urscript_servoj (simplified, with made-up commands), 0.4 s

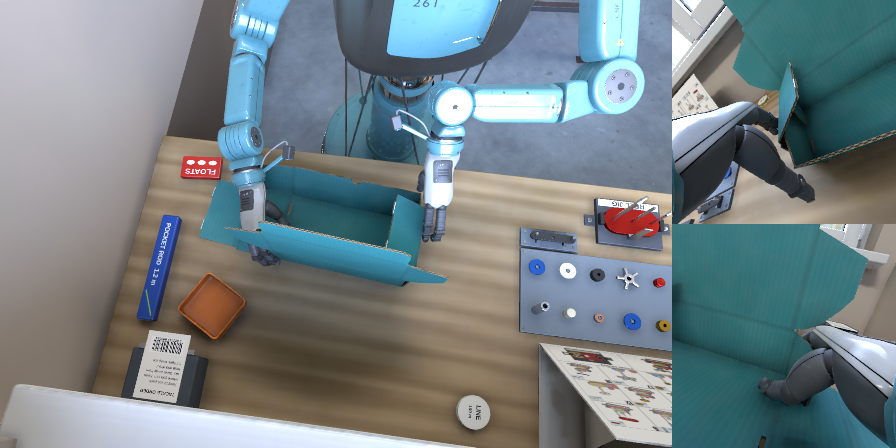R joints -8 22 14 107 47 -31 12, 484 -354 16, 48 40 -78, 86 -38 34, 42, tips 29 24 123, 19 83 125, 4 79 125. L joints 65 7 -88 103 11 -91 89, 459 -63 64, 13 -7 -99, -99 6 -13, 96, tips 15 8 124, 20 -103 125, 4 -102 125. Torso joints 267. Base. Camera 785 -274 969, -33 4 -94, 11 99 0
right: servoj([-0.1392, 0.3875, 0.2528, 1.8611, 0.8202, -0.5423, 0.2012])
right: rq_move(143)
right: set_thumb([0.029, 0.024, 0.123])
right: set_index([0.019, 0.083, 0.125])
right: set_middle([0.004, 0.079, 0.125])
left: servoj([1.1266, 0.1296, -1.5356, 1.8024, 0.1958, -1.5887, 1.5515])
left: rq_move(0)
left: set_thumb([0.015, 0.008, 0.124])
left: set_index([0.020, -0.103, 0.125])
left: set_middle([0.004, -0.102, 0.125])
set_torso([0.267])
set_base([0.000, 0.000, 0.0000])

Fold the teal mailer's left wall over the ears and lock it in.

right: servoj([-0.1328, 0.3795, 0.2297, 1.8396, 0.7942, -0.5308, 0.1753])
right: rq_move(119)
right: set_thumb([0.016, 0.013, 0.124])
right: set_index([0.020, 0.078, 0.125])
left: servoj([1.0159, 0.4556, -1.4594, 1.9481, 0.1902, -1.1594, 1.6086])
left: set_thumb([0.015, 0.010, 0.124])
left: set_index([0.022, -0.103, 0.125])
left: set_middle([0.004, -0.103, 0.125])
set_base([0.000, 0.000, 0.0004])
